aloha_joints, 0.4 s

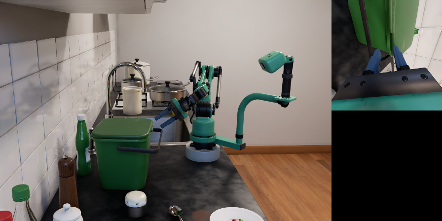R joints -30 -46 101 -54 75 166, 240 -21 199, 61 -54 -58, 46 -34 82, 27. Camera 1135 806 540, -72 -65 -24, -67 74 0
[-0.528, -0.810, 1.770, -0.934, 1.314, 2.905, 0.36]

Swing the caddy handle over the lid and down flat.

[-0.627, -0.710, 1.927, -0.975, 1.396, 2.937, 0.36]
